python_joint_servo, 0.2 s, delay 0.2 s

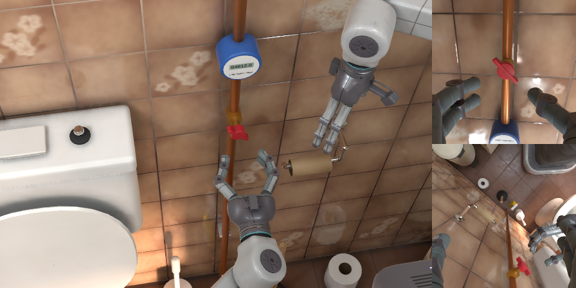R joints 36 114 -17 116 -66 92 107, 369 -429 1113, 0 0 -100, 0 100 0, 126, tips 0 -75 146, 12 74 147, -12 74 147. L joints 75 -2 -111 82 -42 -48 28, 510 -324 959, 66 -75 0, 75 66 3, 56, tips 0 37 146, 12 -36 147, -12 -36 147. Torso joints 233. Camera 138 339 2200, 30 -45 -84, -82 -58 2
right.servo_j([0.627, 1.983, -0.294, 2.026, -1.146, 1.606, 1.874])
right.gripper.move(0.126)
right.move_thumb(0.000, -0.075, 0.146)
right.move_index(0.012, 0.074, 0.147)
right.move_middle(-0.012, 0.074, 0.147)
left.servo_j([1.315, -0.036, -1.943, 1.433, -0.738, -0.842, 0.488])
left.gripper.move(0.056)
left.move_thumb(0.000, 0.037, 0.146)
left.move_index(0.012, -0.036, 0.147)
left.move_middle(-0.012, -0.036, 0.147)
torso.move(0.233)

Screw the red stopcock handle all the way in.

left.servo_j([1.257, -0.091, -1.924, 1.389, -0.709, -0.923, 0.474])
left.gripper.move(0.057)
